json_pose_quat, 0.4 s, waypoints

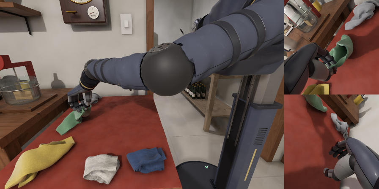R 452 -249 908, 0 -9 -100, 100 0 0, 40, tips 15 20 125, 21 74 126, 4 75 126, -12 75 121, -28 76 110. L 675 7 903, 8 -4 -100, -87 48 -9, 2, tips 16 -40 123, 21 -57 125, 4 -57 124, -12 -53 122, -28 -55 109. Base. Camera 417 548 1161, -1 -94 -35, -100 2 -3
{"right": {"position": [0.452, -0.249, 0.908], "rotation": [0.031, 0.706, 0.707, -0.030], "gripper": 0.040, "thumb": [0.015, 0.020, 0.125], "index": [0.021, 0.074, 0.126], "middle": [0.004, 0.075, 0.126], "ring": [-0.012, 0.075, 0.121], "little": [-0.028, 0.076, 0.110]}, "left": {"position": [0.675, 0.007, 0.903], "rotation": [0.025, -0.506, 0.861, -0.040], "gripper": 0.002, "thumb": [0.016, -0.040, 0.123], "index": [0.021, -0.057, 0.125], "middle": [0.004, -0.057, 0.124], "ring": [-0.012, -0.053, 0.122], "little": [-0.028, -0.055, 0.109]}, "base": [0.000, 0.000, 0.000]}

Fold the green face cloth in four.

{"right": {"position": [0.452, -0.250, 0.908], "thumb": [0.015, 0.019, 0.125], "middle": [0.004, 0.075, 0.125], "little": [-0.027, 0.077, 0.110]}, "left": {"position": [0.645, -0.007, 0.969], "rotation": [0.044, -0.492, 0.866, -0.079], "gripper": 0.000, "thumb": [0.016, -0.048, 0.119], "index": [0.021, -0.050, 0.123], "middle": [0.004, -0.055, 0.123]}}
